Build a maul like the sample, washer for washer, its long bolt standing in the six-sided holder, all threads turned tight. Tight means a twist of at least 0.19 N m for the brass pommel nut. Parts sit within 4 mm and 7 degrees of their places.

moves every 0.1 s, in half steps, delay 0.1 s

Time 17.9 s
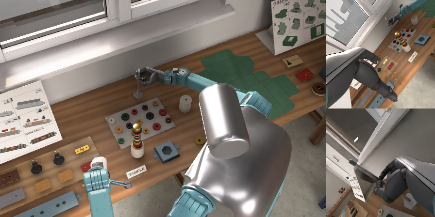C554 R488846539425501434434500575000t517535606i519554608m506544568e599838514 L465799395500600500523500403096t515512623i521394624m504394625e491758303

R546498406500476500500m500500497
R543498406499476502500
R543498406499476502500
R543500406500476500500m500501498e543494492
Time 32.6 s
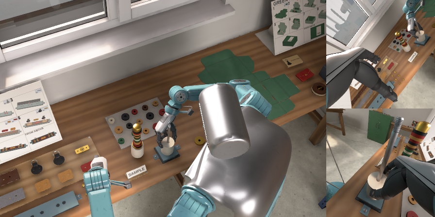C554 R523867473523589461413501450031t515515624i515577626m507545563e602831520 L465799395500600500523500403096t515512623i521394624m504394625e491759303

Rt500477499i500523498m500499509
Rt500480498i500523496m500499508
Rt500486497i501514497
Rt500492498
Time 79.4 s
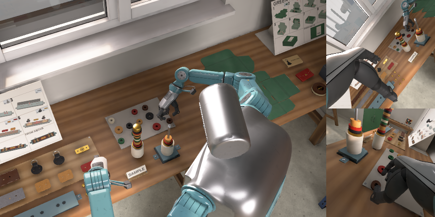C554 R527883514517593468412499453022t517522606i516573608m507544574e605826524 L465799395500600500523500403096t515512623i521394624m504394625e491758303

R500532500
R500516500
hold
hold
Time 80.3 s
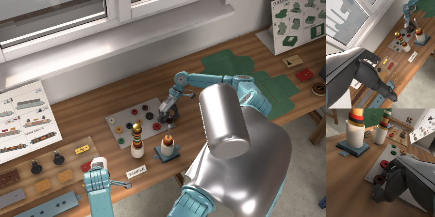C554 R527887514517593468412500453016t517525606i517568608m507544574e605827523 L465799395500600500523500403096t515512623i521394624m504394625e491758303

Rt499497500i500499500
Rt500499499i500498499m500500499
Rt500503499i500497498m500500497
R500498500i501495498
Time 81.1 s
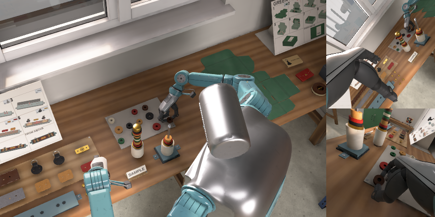C554 R527884514517593468412500453014t517526607i518566608m507544570e605826524 L465799395500600500523500403096t515512623i521394624m504394625e491758303

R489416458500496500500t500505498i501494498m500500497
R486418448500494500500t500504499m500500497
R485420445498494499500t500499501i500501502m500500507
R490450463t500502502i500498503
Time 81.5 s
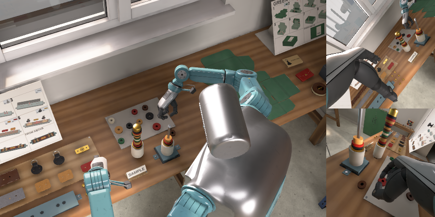C554 R524865504517594470413500450004t518533605i519558605m507544566e605821527 L465799395500600500523500403096t515512623i521394624m504394625e491758303

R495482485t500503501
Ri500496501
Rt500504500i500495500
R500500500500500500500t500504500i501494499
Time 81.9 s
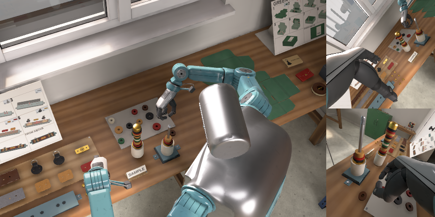C554 R523860501518593469414500449001t518534606i519557608m507544574e605821527 L465799395500600500523500403096t515512623i521394624m504394625e491758303

Rt500503500
Rt500501500i500500499
R503508499t500494500i498511500
R508522498500502500500t500488501i498516500
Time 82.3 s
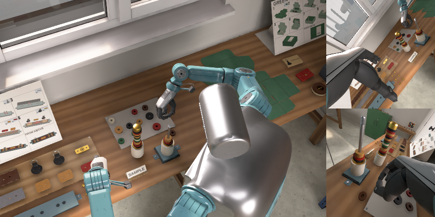C554 R523860501518593469414500449000t518538606i519552607m507544574e605821527 L465799395500600500523500403096t515512623i521394624m504394625e491758303

R516542494t499485500i498518500
R524562492500504500500
R524572492500504500500i499506500
R522574495500504500500
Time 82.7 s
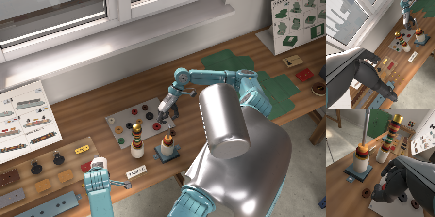C554 R527871500518593468413500451020t517523607i517571608m507544574e610824525 L465799395500600500523500403096t515512623i521394624m504394625e491758303

R515562495
R507544497502502501500
R501524498
R500510500
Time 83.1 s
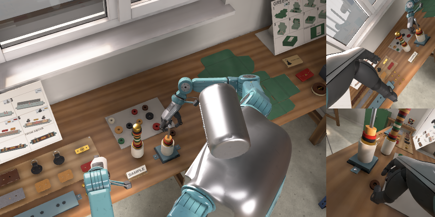C554 R529882499517593468412500453021t517522606i517572608m507544574e611827522 L465799395500600500523500403096t515512623i521394624m504394625e491758303

hold
hold
R501502498
R505512496
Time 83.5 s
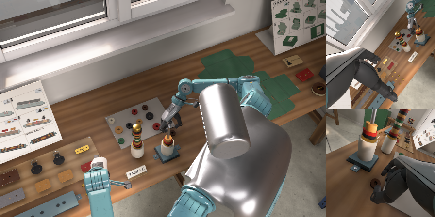C554 R530883499517593469412500453021t517522606i517572608m507544574e611827522 L465799395500600500523500403096t515512623i521394624m504394625e491758303

R507522493
R504526493
R501522498
R500514500
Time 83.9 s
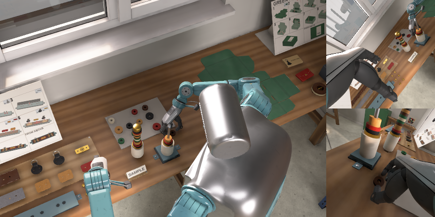C554 R530888498517593469412500453021t517522606i517572608m507544574e612828521 L465799395500600500523500403096t515512623i521394624m504394625e491758303

hold
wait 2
Rt501505500i501495500
hold
hold
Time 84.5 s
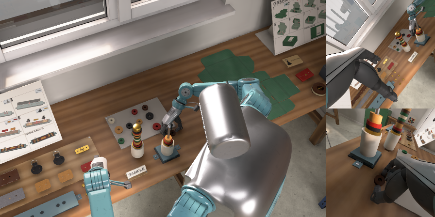C554 R530888498517593469412500453018t517524607i517570608m507544574e611829521 L465799395500600500523500403096t515512623i521394624m504394625e491758303

Ri500495500
Ri500495500
Rt499498499i500499499
Rt499501498i500498498m500500498
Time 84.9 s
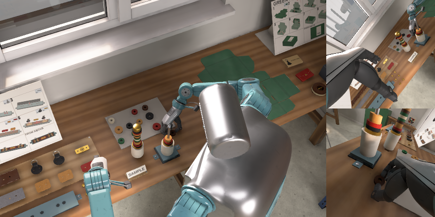C554 R530888498517593469412500453014t518526607i517565608m507544574e611829521 L465799395500600500523500403096t515512623i521394624m504394625e491758303

Rt500504498i501497498m500500497
R500490500
R500472500t501505499i501495499m500500497
R494448494t500505499i501494498m500500497
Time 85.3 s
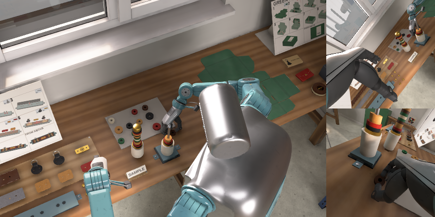C554 R530887498517593469412500453013t518527606i518566607m507544572e612828522 L465799395500600500523500403096t515512623i521394624m504394625e491758303

R488424485500498500500i501493498m500500497
R482406477500496500500m500500497
R477400469498494499500
R474400467498494499500m500500497
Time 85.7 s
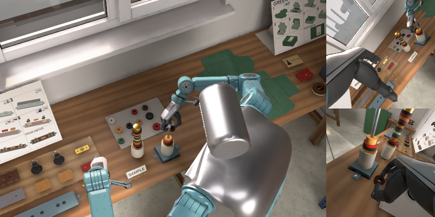C554 R528870494517594469413500451013t518527607i518565608m507544568e609823525 L465799395500600500523500403096t515512623i521394624m504394625e491758303

R474400467498492499500
R475398465500492500500m500500497
R473398464500494500500
R475402465499494502500
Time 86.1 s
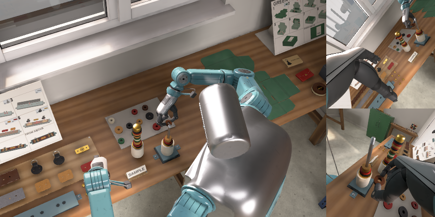C554 R523851488519593470415500447013t518527607i518565608m507544565e602821527 L465799395500600500523500403096t515512623i521394624m504394625e491758303

R479410465498494499500m500501498
R490428467498496499500
R502452471
R508474479
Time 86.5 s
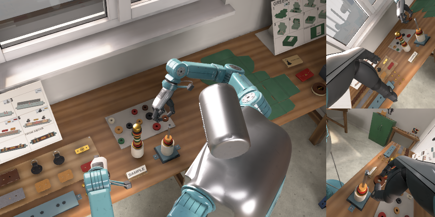C554 R519831480520593470417500444013t518527607i518565608m507545563e590817529 L465799395500600500523500403096t515512623i521394624m504394625e491758303

hold
hold
hold
hold
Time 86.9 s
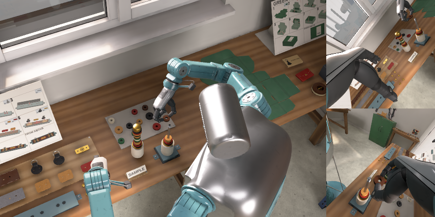C554 R520829478520593470417500444013t518527607i518565608m507545562e589816529 L465799395500600500523500403096t515512623i521394624m504394625e491758303

R509502486
R517504473
R519508470
R514512478
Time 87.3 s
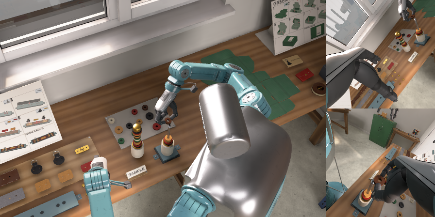C554 R522830474520593470417500444013t518527607i518565608m507545562e590817529 L465799395500600500523500403096t515512623i521394624m504394625e491758303

R506520487
R500528496
R500548500
R500566500
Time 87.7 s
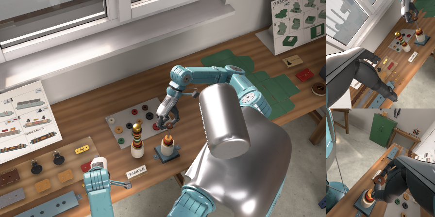C554 R523835472520593470417500444013t518527607i518565608m507545562e592819528 L465799395500600500523500403096t515512623i521394624m504394625e491758303

R500582500
R500586500
R502570501
R500546500
